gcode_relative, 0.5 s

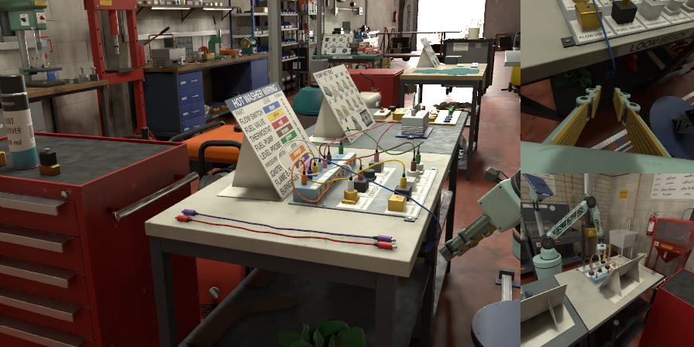R 629 -148 788, -20 -62 -75, -95 30 0, 33. Base. Camera 1791 189 1315, -75 -59 -28, -61 79 -3

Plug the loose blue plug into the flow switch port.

G91 G1 X-10.7 Y-21.5 Z0.2 A-16.1 B8.1 C4.7 S31.8
